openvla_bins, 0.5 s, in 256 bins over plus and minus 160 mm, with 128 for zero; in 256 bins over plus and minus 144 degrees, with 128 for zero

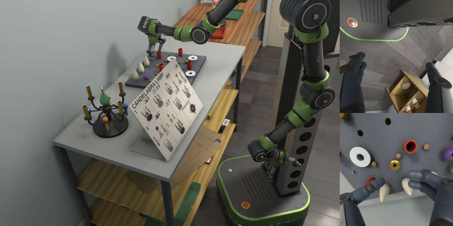R -82 -361 1948, 7 78 62, -55 55 -63, 44, tips 0 -31 130, 12 29 131, -12 30 131. L 550 281 1509, 45 65 61, 87 -46 -16, 126, tips 0 75 145, 12 -74 147, -12 -74 147. Base. Camera 1810, -7 -78 -62

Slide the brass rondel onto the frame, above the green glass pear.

128 128 128 128 128 128 89 128 128 128 128 128 128 128 128 128 128 128 128 128 128 128 255 128 128 128 128 128 128 128 128 128 128 128 128
